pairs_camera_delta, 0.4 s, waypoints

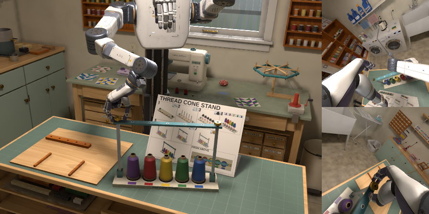R -165 41 1261, -2 91 41, -99 2 -10, 31, tips 15 23 124, 24 69 125, 6 69 125, -10 41 60, -22 40 54. L -5 -321 1240, -2 91 40, -17 -40 90, 96, tips 15 12 123, 21 -106 124, 4 -106 125, -13 -107 122, -28 -104 102. Base. Camera 840, 2 -92 -40

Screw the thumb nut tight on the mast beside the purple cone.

R: position x=-2 y=-1 z=+0 rotation rx=+0.7 ry=-42.8 rz=-18.9 grip=-1 thumb thumb_x=+0 thumb_y=+0 thumb_z=+0 index index_x=+0 index_y=+0 index_z=+0 middle middle_x=+1 middle_y=+1 middle_z=+0 ring ring_x=+0 ring_y=+0 ring_z=+4 little little_x=+0 little_y=-1 little_z=+4 | L: position x=-2 y=-1 z=+1 rotation rx=+0.0 ry=+0.0 rz=-0.1 | base forward=+0 left=+0 turn_left=+0.0
